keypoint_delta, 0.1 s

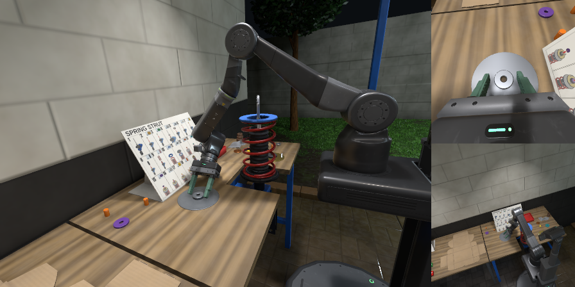R -96 398 669, -33 71 -63, -89 0 46, 60. Base. Camera 418, -2 30 95, 100 8 0

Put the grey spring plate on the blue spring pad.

R500500500465500518536500481 B500500500
